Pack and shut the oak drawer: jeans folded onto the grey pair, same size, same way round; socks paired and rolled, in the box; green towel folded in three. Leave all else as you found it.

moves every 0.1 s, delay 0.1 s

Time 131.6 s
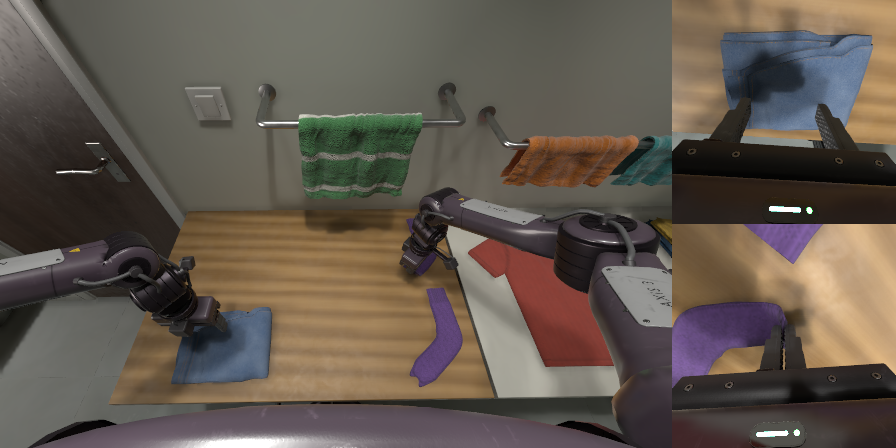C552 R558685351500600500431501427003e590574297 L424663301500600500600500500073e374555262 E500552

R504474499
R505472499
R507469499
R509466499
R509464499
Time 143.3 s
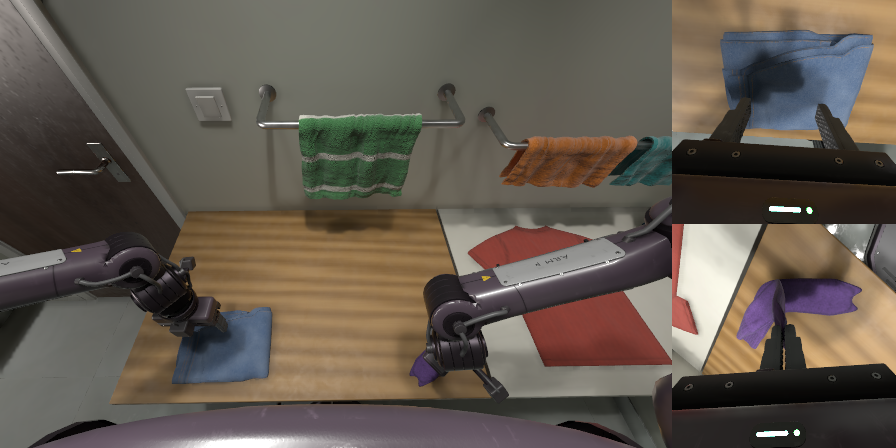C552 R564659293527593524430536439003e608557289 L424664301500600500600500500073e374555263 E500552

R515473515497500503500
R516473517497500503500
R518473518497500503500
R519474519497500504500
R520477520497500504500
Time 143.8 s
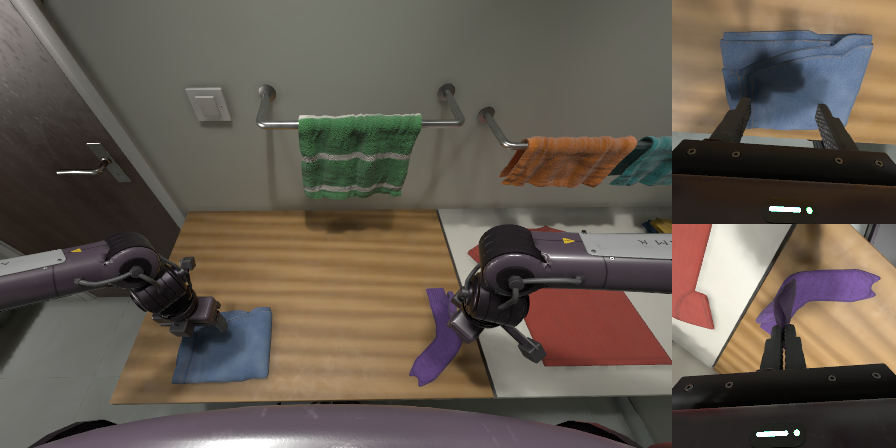C552 R574643304520596518428527436003e622547271 L424664301500600500600500500073e374555263 E500552

R520480520497500503500
R520483520497500503500
R520484521497501503500
R521486522497501503500e503494492
R522487522497500503500e501495496
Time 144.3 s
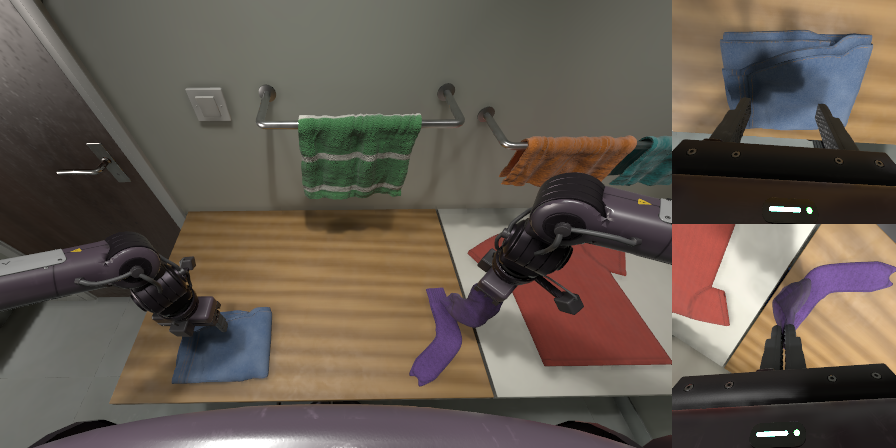C552 R584635315515598512426519435003e626544261 L424664301500600500600500500073e374555263 E500552

R523489522498500503500e500495498
R522491521498500503500e500497500
R514494513
hold
R500499499500500500500
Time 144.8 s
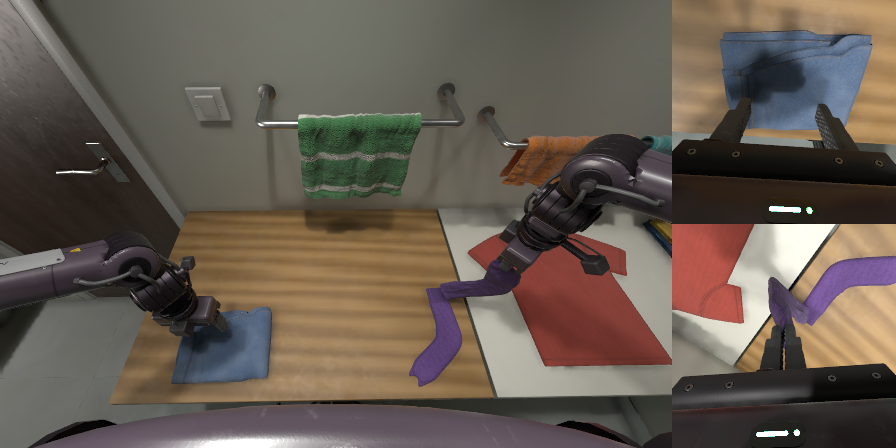C552 R592631324511599509426514435003e626543260 L424663301500600500600500500073e373555263 E500552

hold
hold
hold
hold
hold
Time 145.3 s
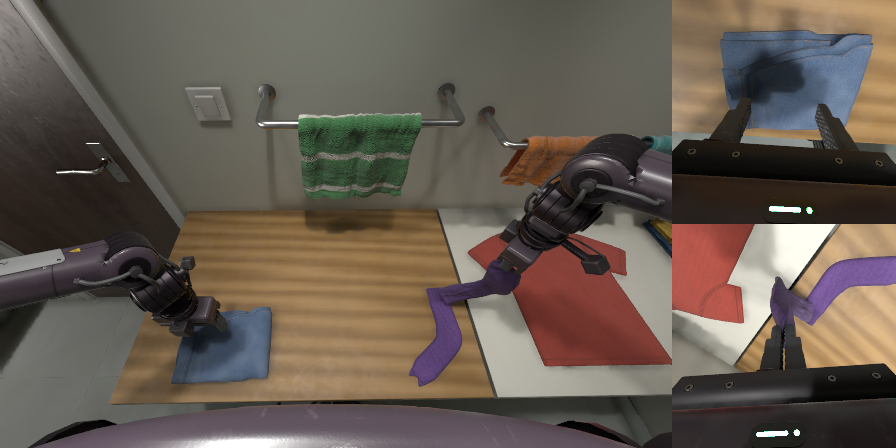C552 R592631324510599509426514435003e627543260 L424663301500600500600500500073e374555263 E500552

hold
hold
hold
hold
hold
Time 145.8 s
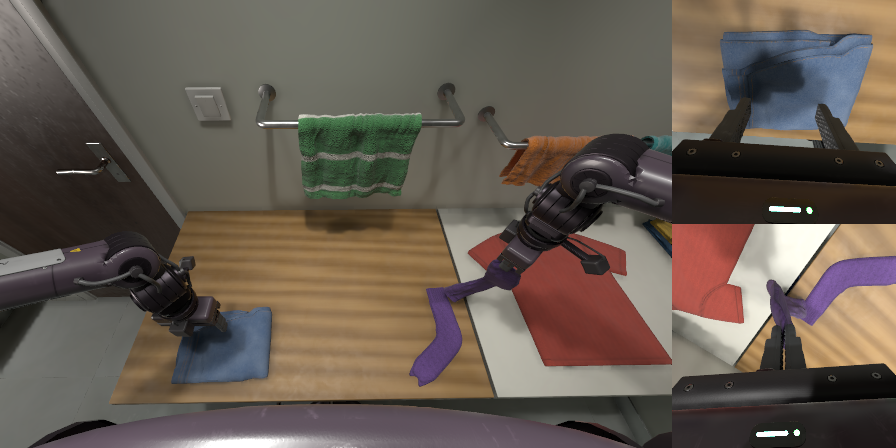C552 R592631324510599509426514435003e627543260 L424663301500600500600500500073e374555263 E500552

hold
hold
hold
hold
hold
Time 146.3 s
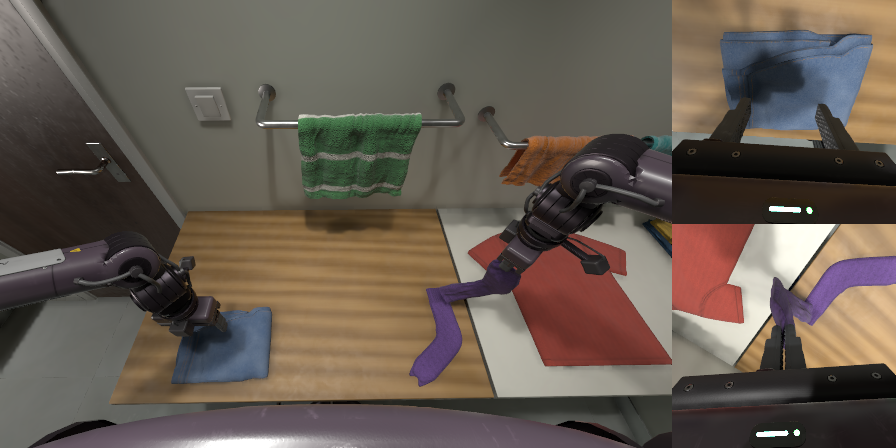C552 R592631324510599509426514435003e627543260 L424663301500600500600500500073e374555263 E500552

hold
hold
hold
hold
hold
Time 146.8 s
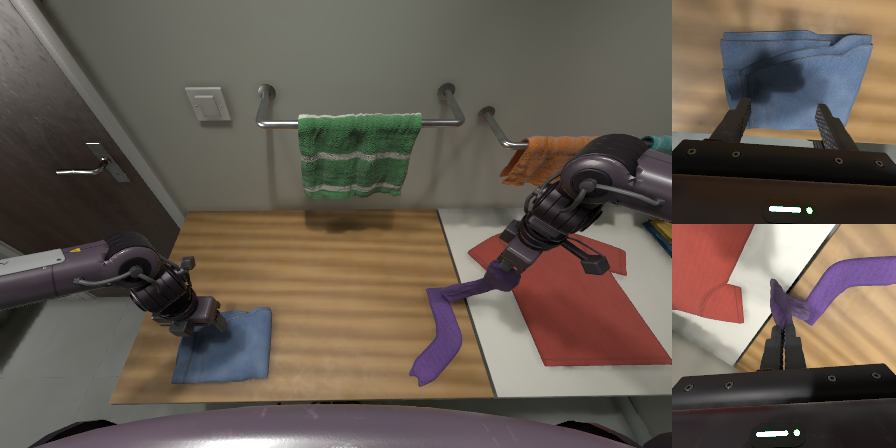C552 R592631324510599509426514435003e627543260 L424663301500600500600500500073e374555263 E500552

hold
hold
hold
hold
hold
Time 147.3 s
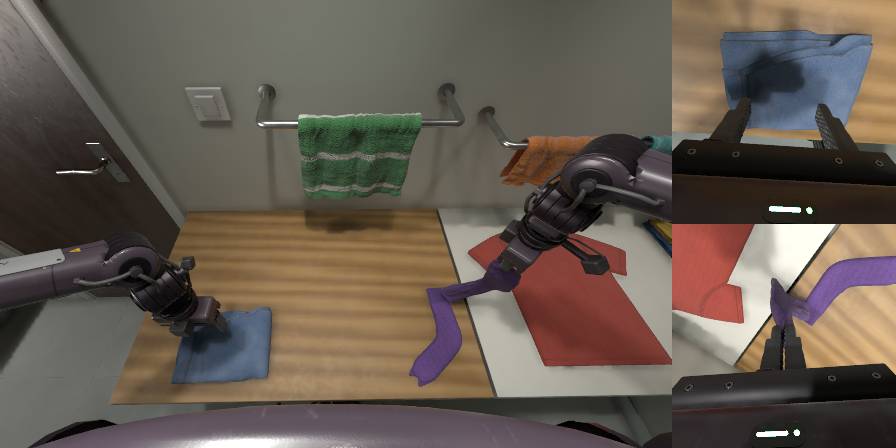C552 R592631324510599509426514435003e627543260 L424663301500600500600500500073e374555263 E500552

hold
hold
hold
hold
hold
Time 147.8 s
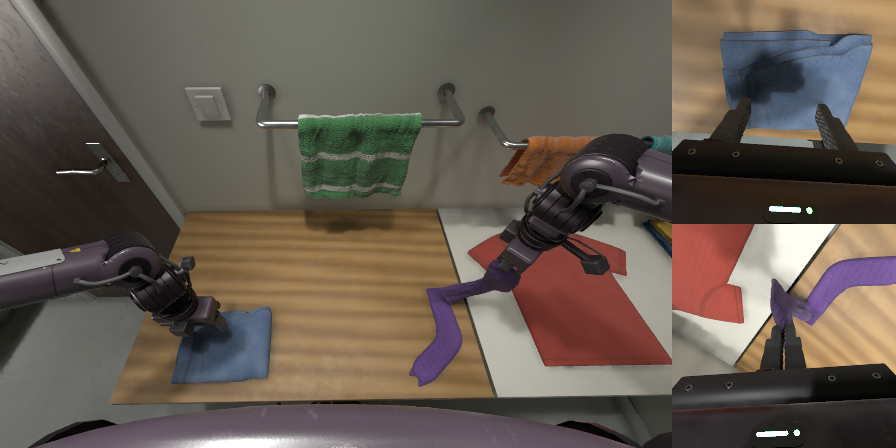C552 R592631324510599509426514435003e627543260 L424663301500600500600500500073e374555263 E500552

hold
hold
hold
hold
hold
R500492501
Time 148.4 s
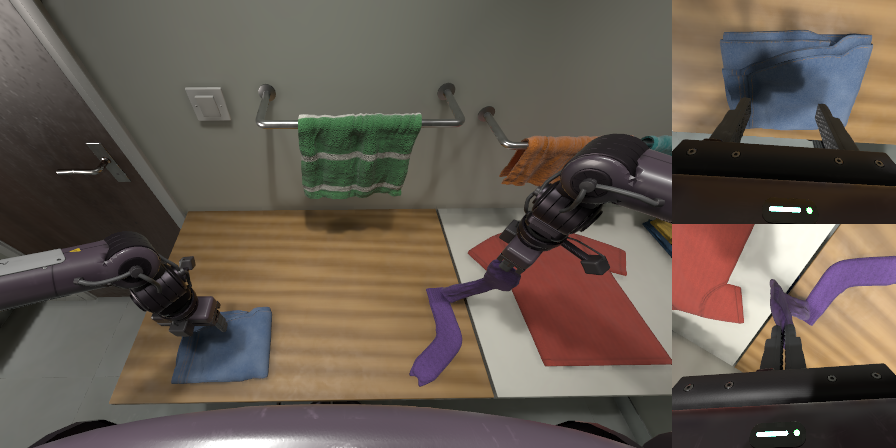C552 R592631324510599509426514435003e627543260 L424663301500600500600500500073e374555263 E500552

R500486505
R499486508
R499490509
R499495513
R499498517501500499500
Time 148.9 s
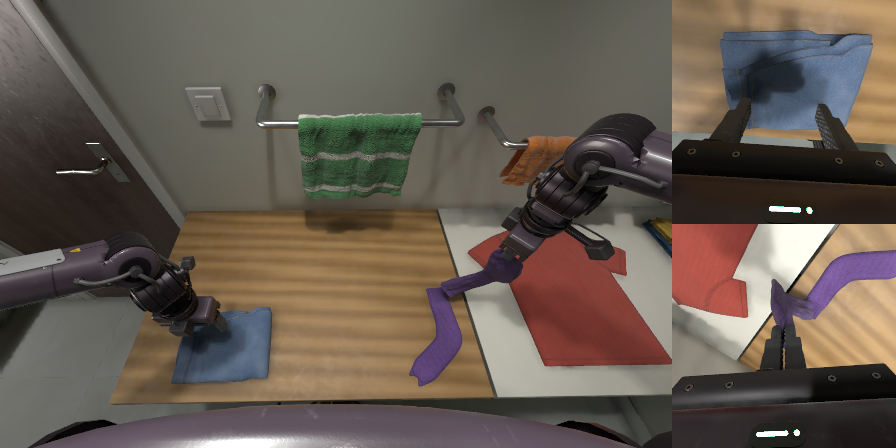C552 R592625329510599509426514435003e625541263 L424663301500600500600500500073e374555263 E500552

R498500520
R497500521501500499500
R497500518501500499500
R497501512502500499500
R499504504502500498500
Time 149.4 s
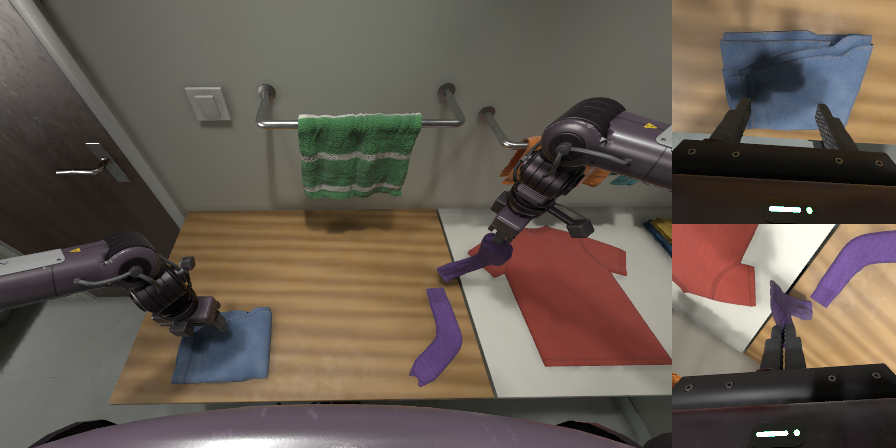C552 R591626339513599511426517435003e621539271 L424663301500600500600500500073e374555262 E500552

R500507497502500498500
R500509493
R500510490502500499500e501500498
R500508487502500497500
R499505482503500497500
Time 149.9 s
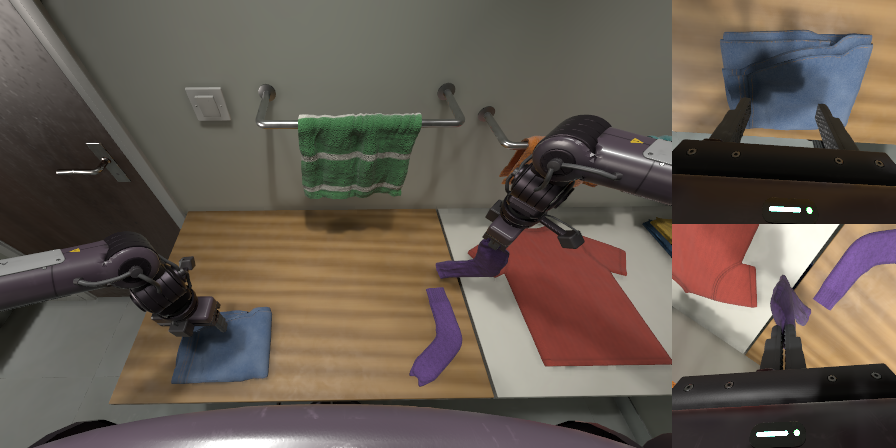C552 R591630336516598515427522435003e622540270 L424663301500600500600500500073e374555263 E500552

R497504475503500497500
R496504471503500497500
R495504469503500496500
R495505469503500496500
R493507471502500497500
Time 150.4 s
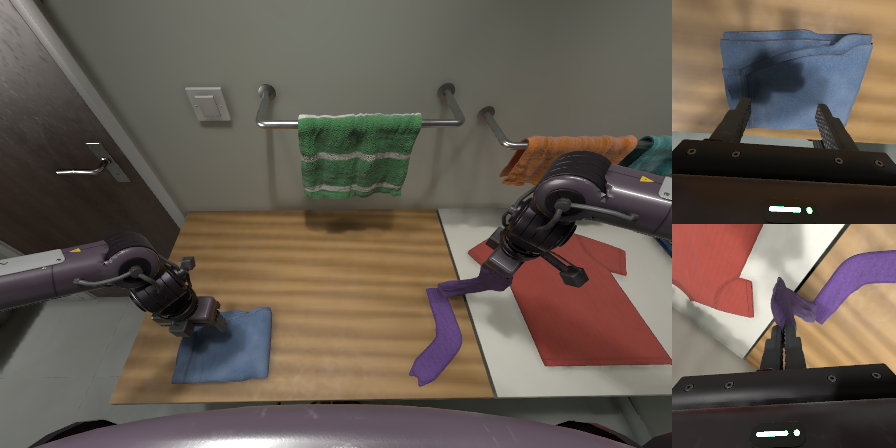C552 R589633321523595520429531437003e626543263 L424663301500600500600500500073e374555263 E500552

R490509472502500497500
R486511472503500496500
R484513472503500496500
R483515473503500497500e490500523
R482516474503500497500e485501530
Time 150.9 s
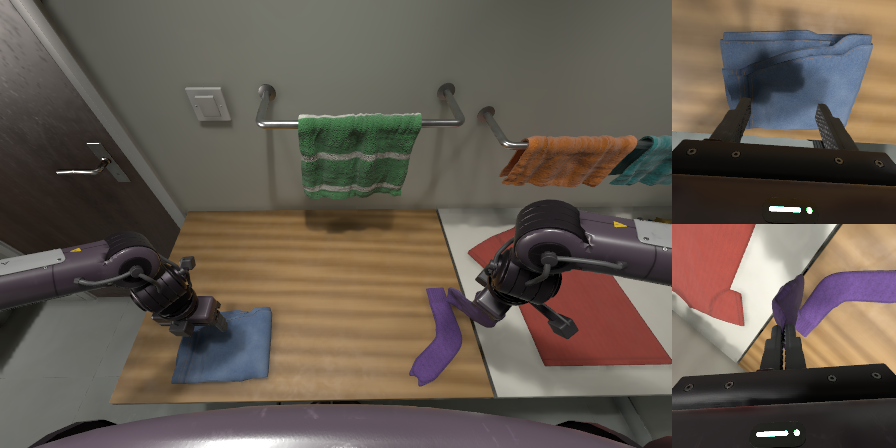C552 R581640306529592525431538439003e624545267 L424663301500600500600500500073e374555263 E500552

R482518476503500497500
R482520477502500498500
R482522478
R482524478501500499500e465515539
R483525481502500498500e456517542
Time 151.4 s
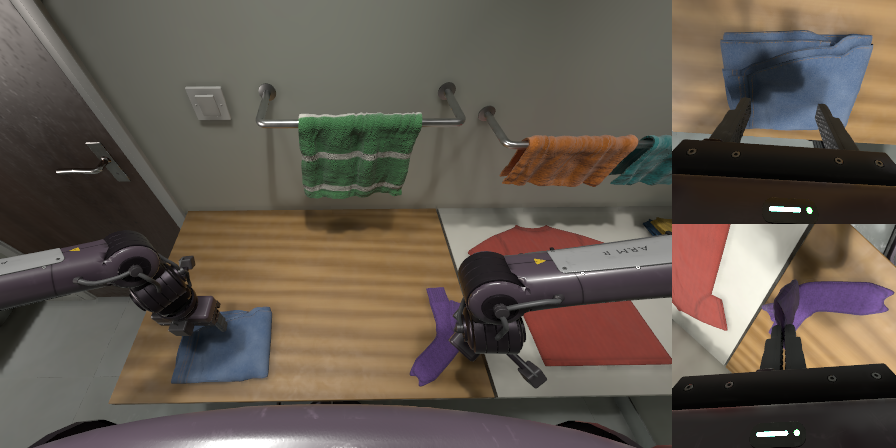C552 R571651294532590528432543440003e610551287 L424663301500600500600500500073e374555263 E500552

R484525484502500498500e459525532
R484526486e466529520
R485526487e469526514
R487526489501500499500
R488526490
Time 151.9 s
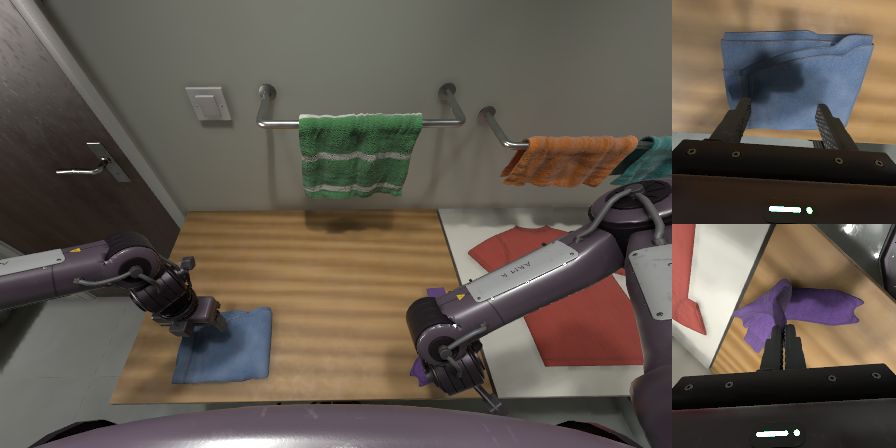C552 R562668287535589530434546441003e590566300 L424664301500600500600500500073e374555263 E500552

R489524492
R491522495
R494520497
R496518498501500500500
R497517498e492509500
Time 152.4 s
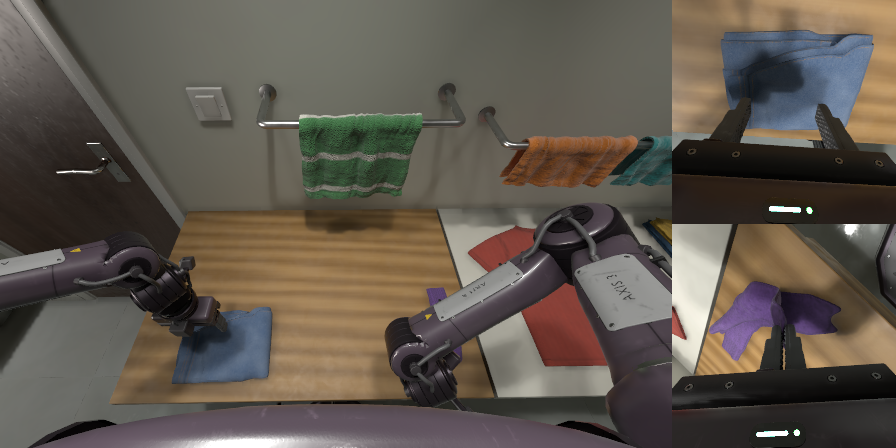C552 R558678285535588531434547442003e583576300 L424664301500600500600500500073e374555263 E500552

R496516498
R497514499
R499512499e504507496
R500507499e506505496
hold
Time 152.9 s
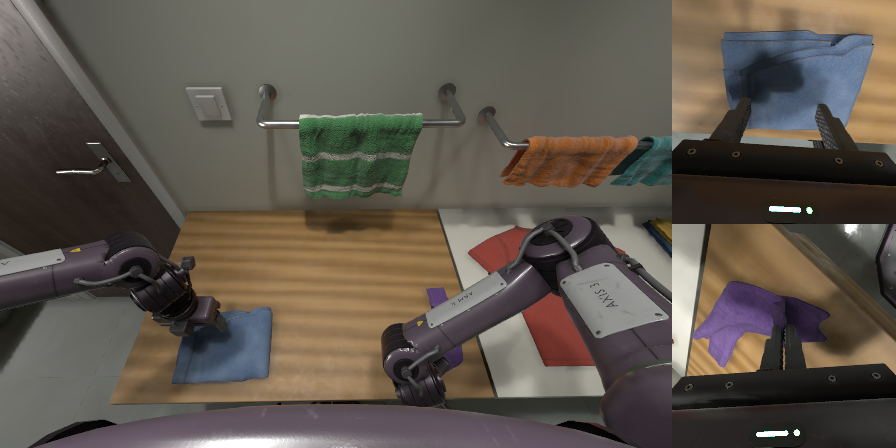C552 R557686285535588531434547442003e582581298 L424664301500600500600500500073e374555263 E500552

hold
hold
R500500501499498501500
R499501503499496501500e510496498
R498501502499495501500e512498497
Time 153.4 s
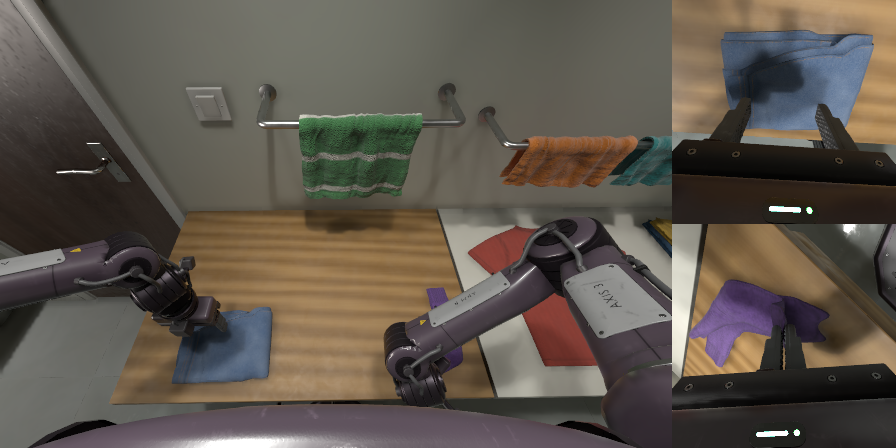C552 R556686286534589531435546439003e584580298 L424664301500600500600500500073e374555263 E500552

R497501500498495502510e512497496
R496500497497497504500
R494500494495499505522e515492496
R492500492494500505500e516495495
R491500490494500506535e516496493
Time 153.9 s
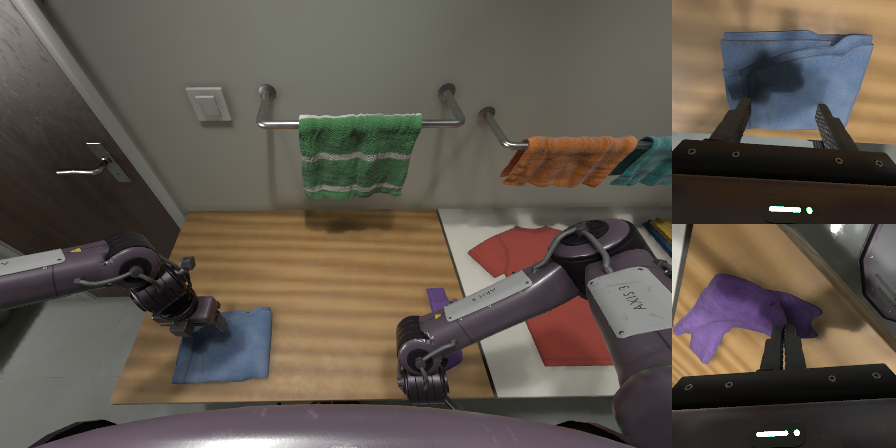C552 R553686284526593526435536433016e591578295 L424664301500600500600500500073e374555263 E500552

R491500489495500506500e514496494
R492499489495500506520e513496494
R494499490494500506500e515495492
R496498494494499506500e518493490
R499493498494497506500e522489487
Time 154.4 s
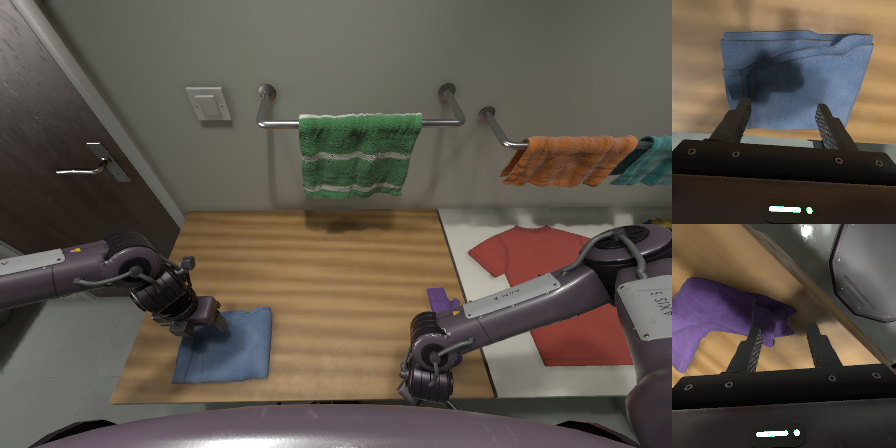C552 R549686279515598515432522430051e599575291 L424664301500600500600500500073e374555263 E500552

R503487503493495506500e529486482
R508481508493494506500e533483476
R512478511493493506500e532482473
R513480514493493506500e526481477
R513484515493493505500e518483484
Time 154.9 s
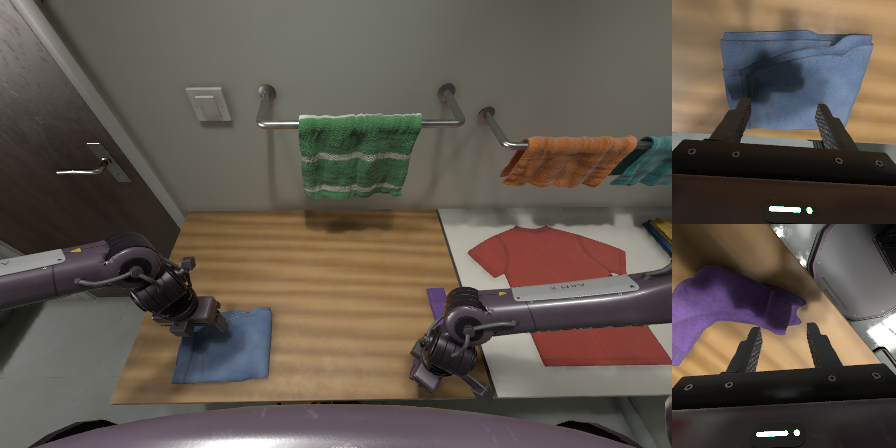C552 R553677285503600503439504421051e615566279 L424664301500600500600500500073e374555263 E500552

R513489516496490503500e510486491
R512494517499488501500
R512496518500487500500
R513497520500487500503
R514497521500487500500
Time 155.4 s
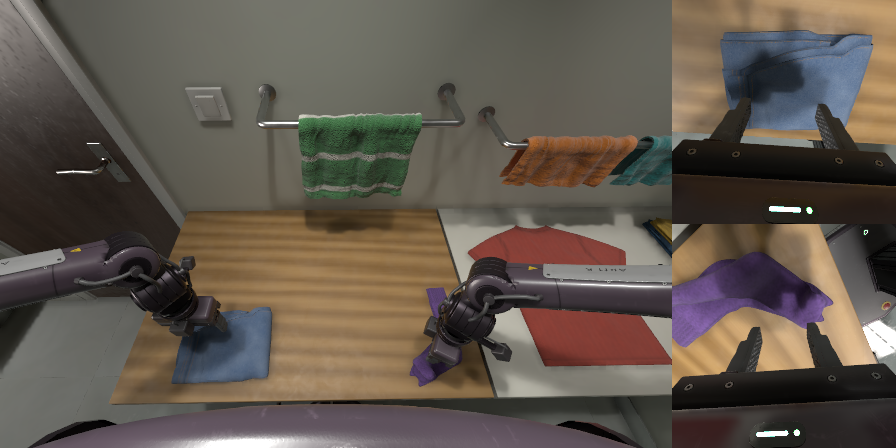C552 R560673295500600500459500409051e619561275 L424664301500600500600500500073e374555263 E500552

R513497522500487500500
R513498524500487500500
R514499525500487500500
R514498526501487500500
R514498527501487500500
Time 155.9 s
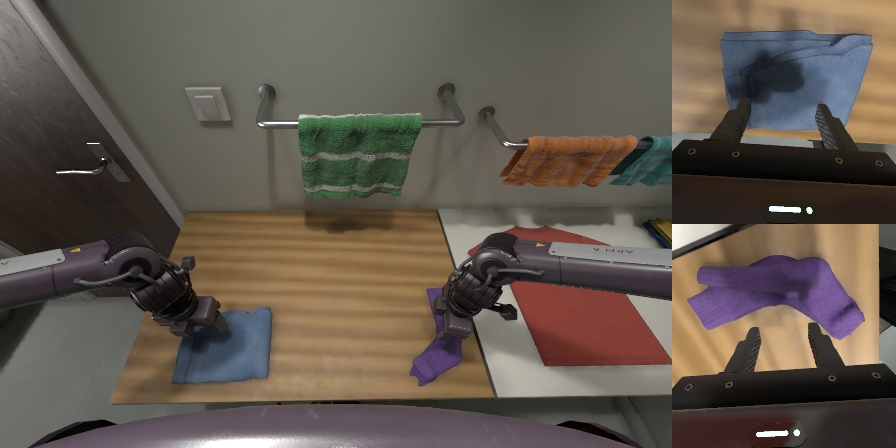C552 R567672308500600500483500402054e618558276 L424664301500600500600500500073e374555263 E500552

R514499528500487500500e493495511
R513499527500487500500e491495513
R508499517
R503499505501498500500
hold
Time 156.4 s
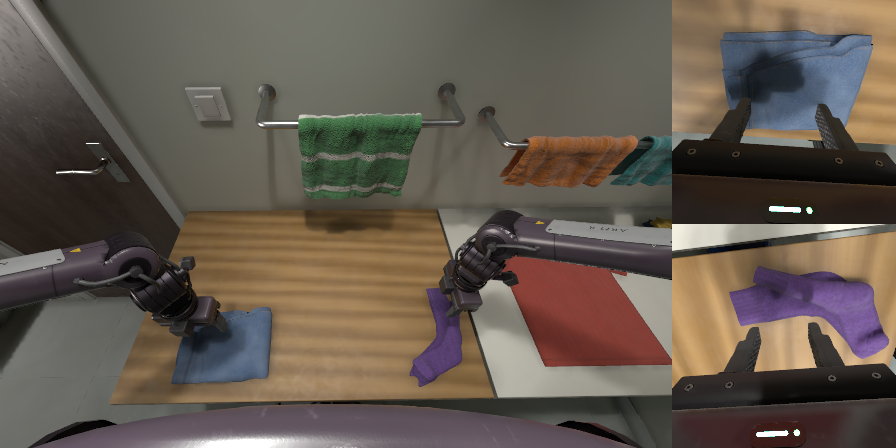C552 R573672319500600500500500400054e616556279 L424664301500600500600500500073e374555262 E500552

hold
R502501500500492499500
R505503502500485499500
R506503503500482500500
R506503503500482501500
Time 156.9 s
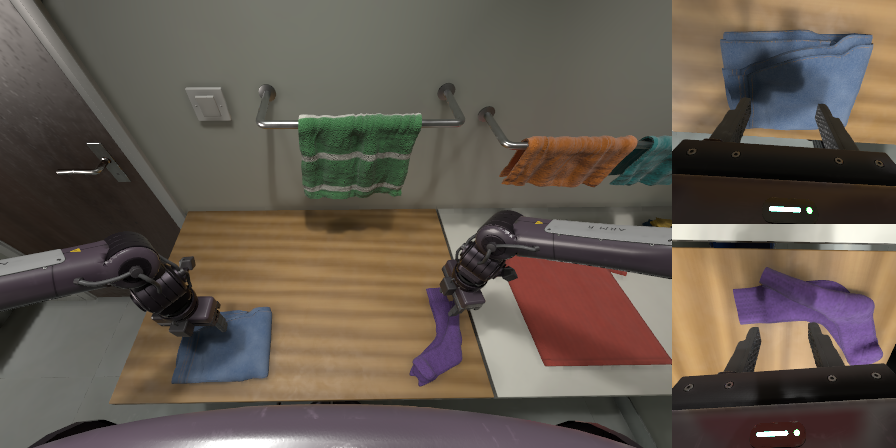C552 R574673320500600500518500402054e616556280 L424664301500600500600500500073e374555263 E500552

R506503503500482500500
R506503502500482500500
R506503503500482500500e499506500
R506503503500482500500e499508500
R506504502500482500500e498504502
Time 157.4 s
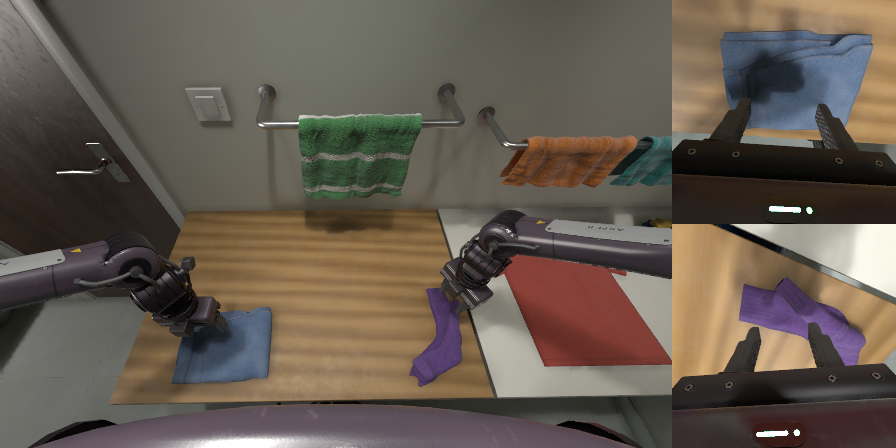C552 R577675322500600500550500414054e616557280 L424664301500600500600500500073e374555263 E500552

R506503503500481500500
R505503503500482500500
R505503503501482500500
R506503503501482500500e498503502
R506503502500482500497e499505500
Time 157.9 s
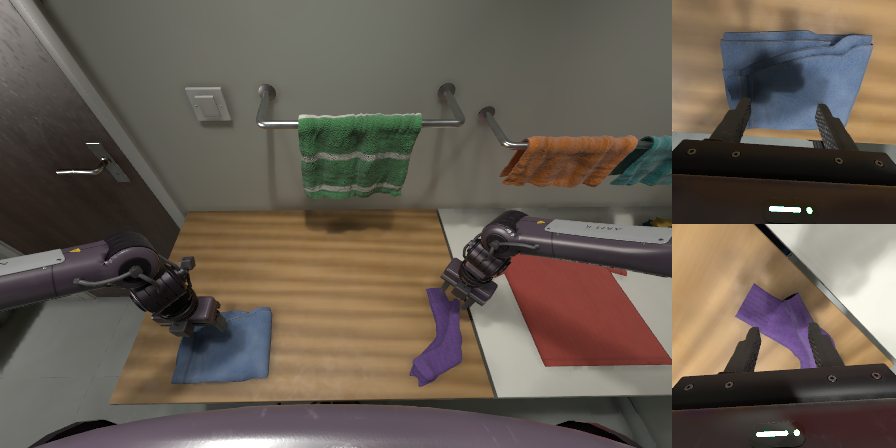C552 R580677325500600500577500436054e615558281 L424664301500600500600500500073e374555263 E500552

R506503502500482500500e498504502
R506503503500482500500e498502502
R506503503500482500500e496501505
R505503503500483500500e497503503
R503501502500489500500
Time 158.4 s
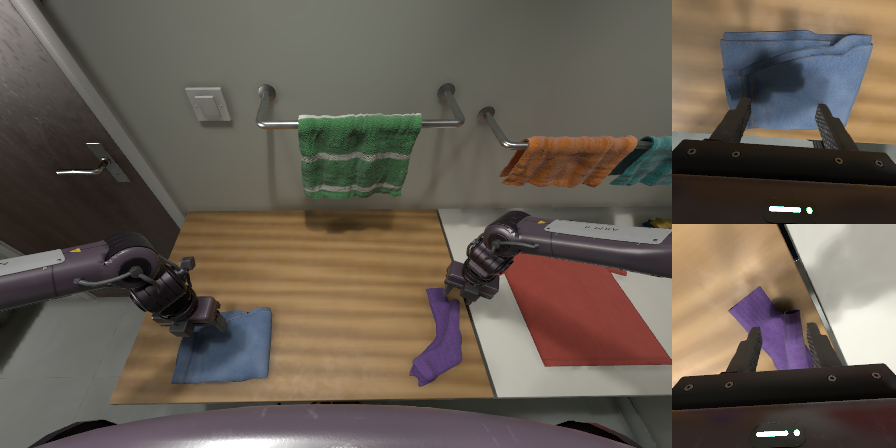C552 R583679326500600500594500466051e614559281 L424664301500600500600500500073e374555263 E500552

hold
hold
hold
R501506496500500500496
R502513495500500500493
R503515494
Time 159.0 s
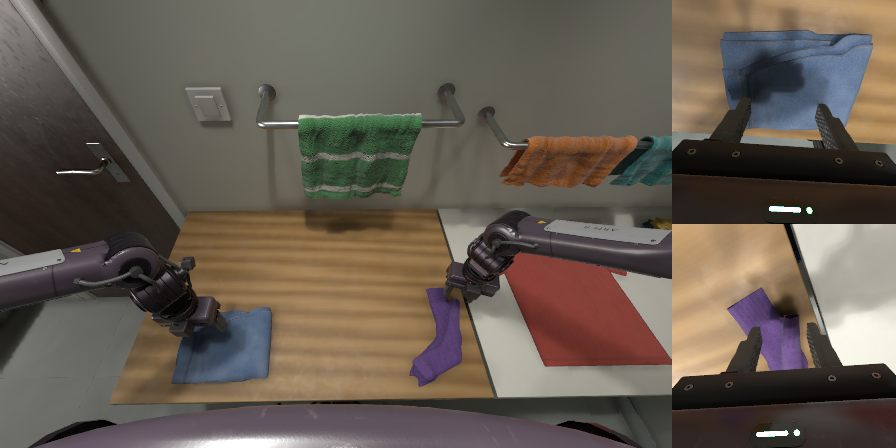C552 R584681326500600499595500469051e614560281 L424664301500600500600500500073e374555263 E500552

R503513495501501500489
R503512495
R502510496500500500486
R502507497
R501503499
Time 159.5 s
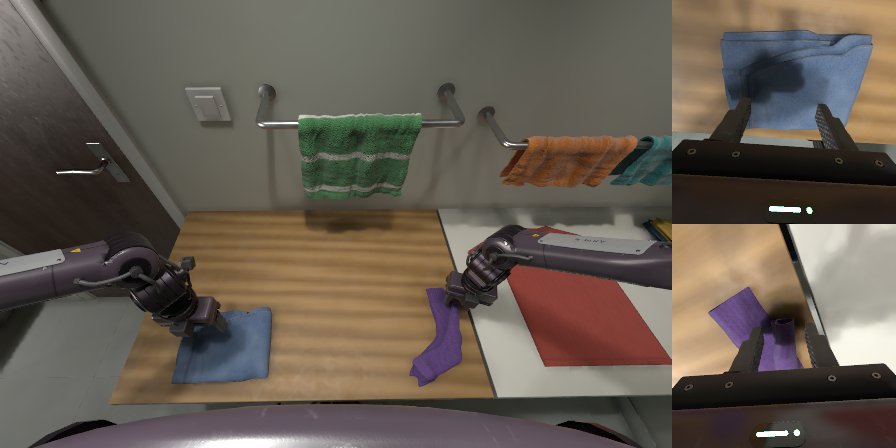C552 R586688324500600499595500469037e613564282 L424664301500600500600500500073e374555263 E500552

R500501499
hold
R500499499501500500494
R500499499
hold
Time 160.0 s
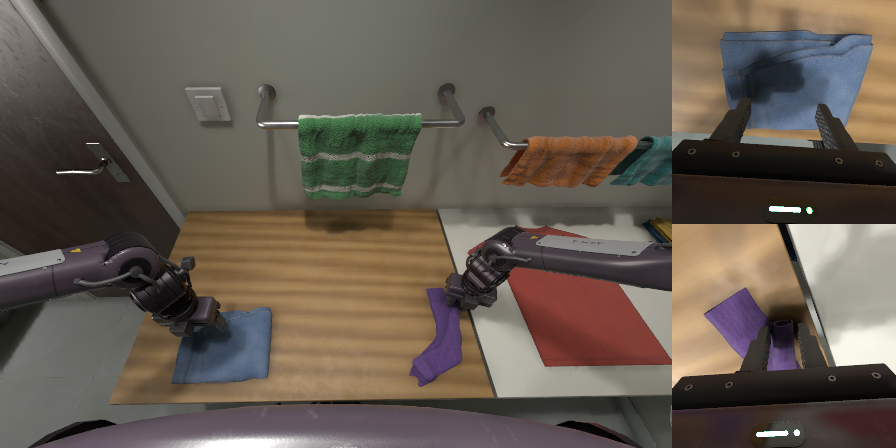C552 R586689324500600500595500469031e613564281 L424664301500600500600500500073e374555263 E500552

hold
R500500499500500500493
hold
hold
hold
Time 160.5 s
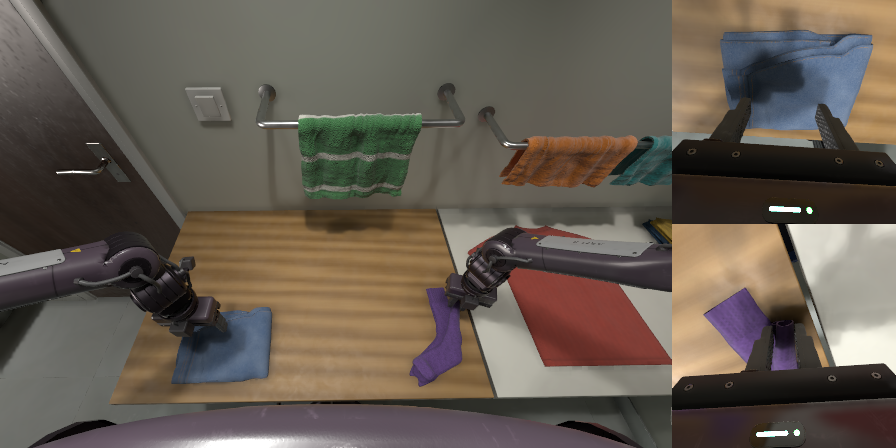C552 R586689324500600500595500469024e613564281 L424664301500600500600500500073e374555263 E500552

R500499499500500500491
hold
R500499499500500500503
hold
R500499499500500500496
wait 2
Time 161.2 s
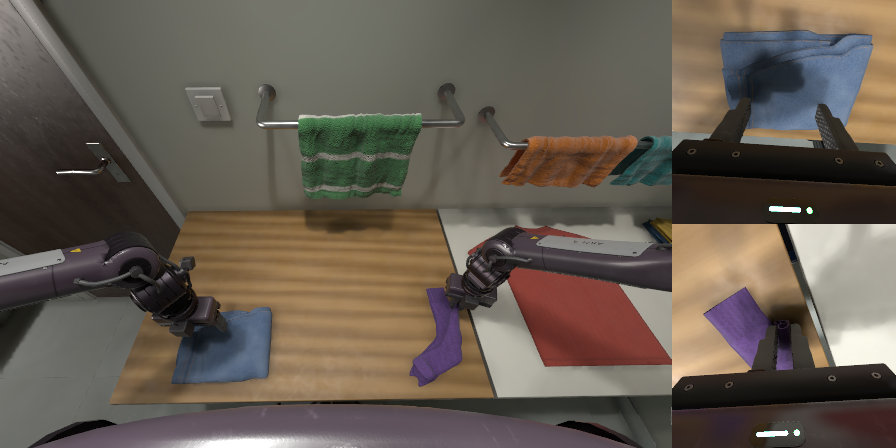C552 R586689324500600500595500469018e613564281 L424664301500600500600500500073e374555263 E500552

hold
hold
hold
R500500499500500500496
hold
R500499499500500500504
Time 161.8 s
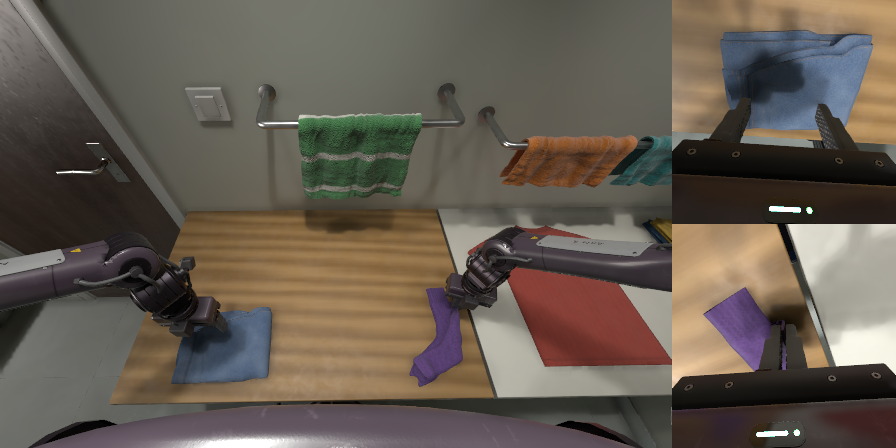C552 R586689324500600500595500469004e613564281 L424664301500600500600500500073e374555263 E500552

hold
R500499499500500500495
hold
hold
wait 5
R500492500
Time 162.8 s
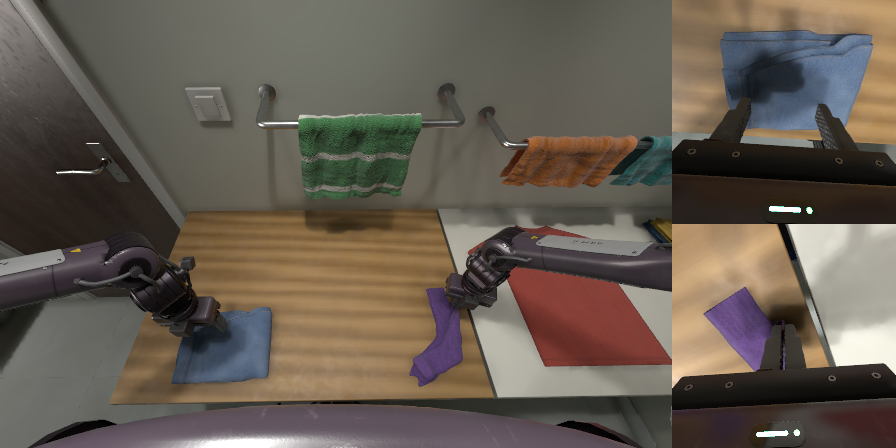C552 R586689324500600500595500469003e613564281 L424664301500600500600500500073e374555263 E500552

R500485501
R500483502
R499485503
R498488504
R499492506500499500500
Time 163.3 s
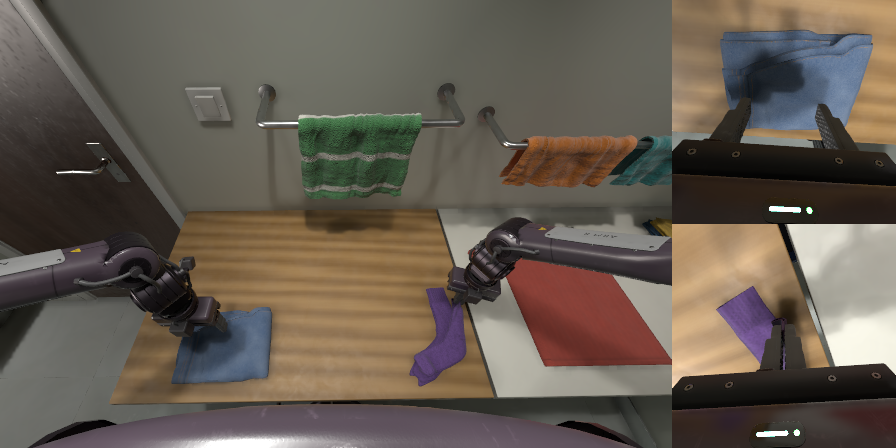C552 R585681326500600500595500469003e615560280 L424664301500600500600500500073e374555263 E500552

R498496506500494500500
R497498508500489500500
R495499510500487500500
R494499511500486501500
R494499512500486500500e491504509
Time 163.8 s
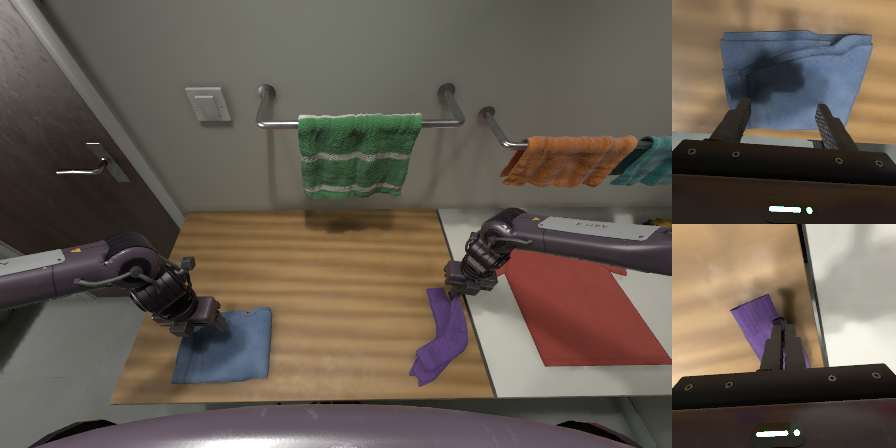C552 R583680331500600500599500487003e612560284 L424664301500600500600500500073e374555263 E500552

R493499512501487500500
R495499507501492500500
R499499502
hold
hold
R500499499
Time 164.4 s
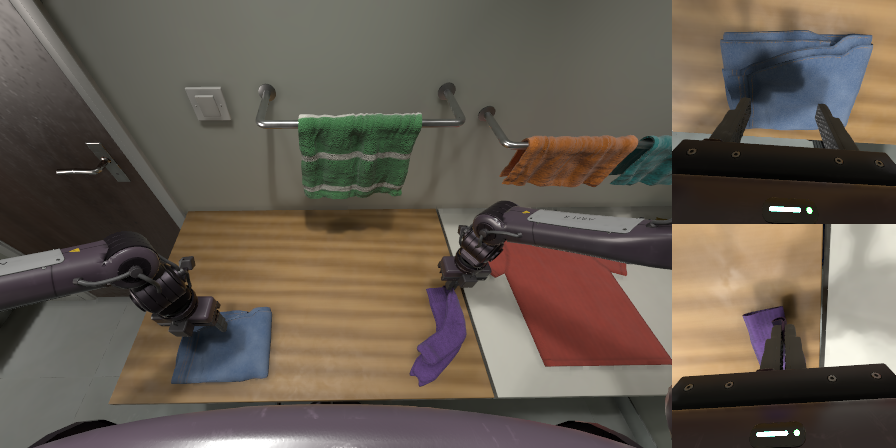C552 R581680334500600500600500500003e610561286 L424663301500600500600500500073e374555262 E500552

R500500499
R500505499
R500511499
R499513498
R499511497
R499508498
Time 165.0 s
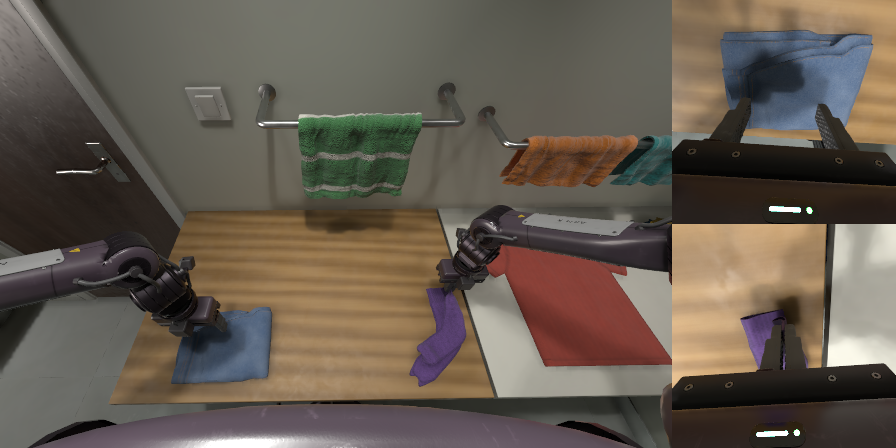C552 R581685334500600500600500499003e608563287 L424663301500600500600500500073e374555262 E500552

R499506498
R498503499500499500500
R497501499
R496500499500499500500
R494500498500498500500
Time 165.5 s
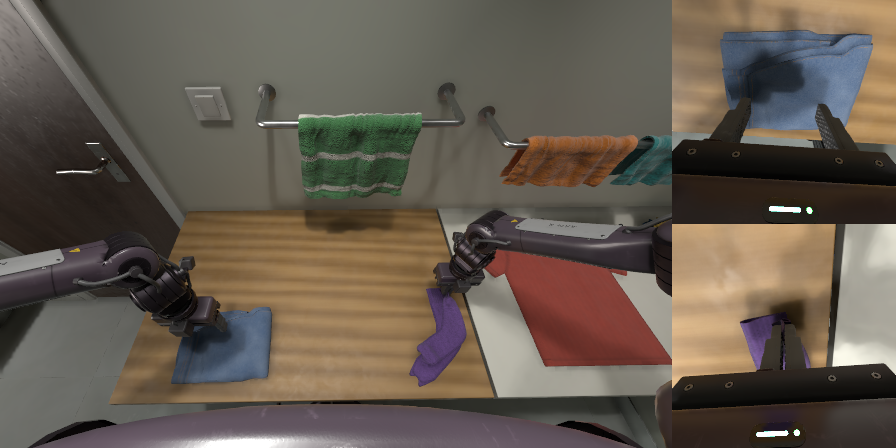C552 R580687334500600500600500500003e607565288 L424663301500600500600500500073e374555262 E500552

R492500498
R491500499500499500500
R490500499500498500500
R489500499
R488500499500499500500
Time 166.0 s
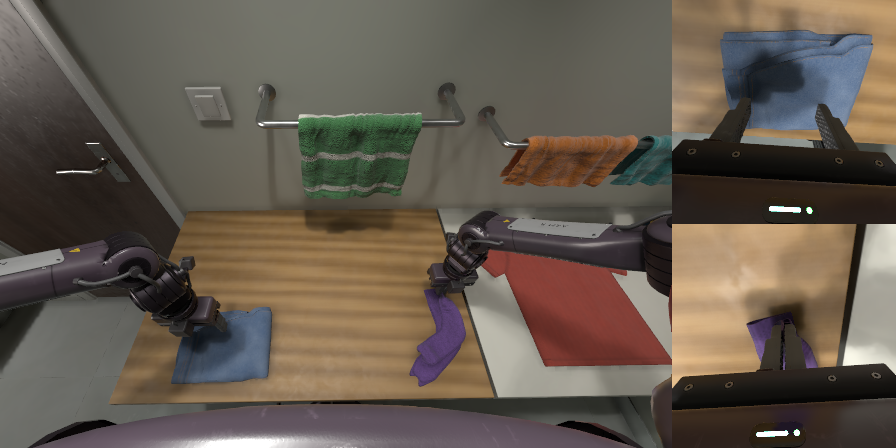C552 R575688334500600500600500504003e605566290 L424663301500600500600500500073e374555262 E500552

R488500499500499500500
R493500498
R498499499
R500499499
hold
R500499499500499500510
